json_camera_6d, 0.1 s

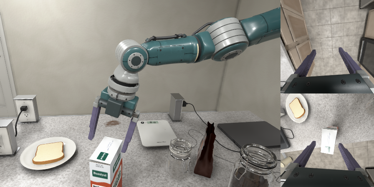R -82 121 487, -28 88 39, 94 34 -9, 80. L 110 276 -8, -4 93 36, 15 36 -92, 80. Camera 516, 4 -93 -36
{"right": {"position": [-0.082, 0.121, 0.487], "rotation": [0.208, -0.345, 0.916, 0.938, 0.336, -0.086], "gripper": 0.080}, "left": {"position": [0.110, 0.276, -0.008], "rotation": [0.987, -0.013, 0.158, 0.152, 0.360, -0.921], "gripper": 0.080}}

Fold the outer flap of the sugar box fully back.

{"right": {"position": [-0.080, 0.148, 0.495], "rotation": [0.208, -0.344, 0.916, 0.937, 0.337, -0.086], "gripper": 0.080}, "left": {"position": [0.110, 0.276, -0.008], "rotation": [0.987, -0.014, 0.158, 0.152, 0.360, -0.921], "gripper": 0.080}}
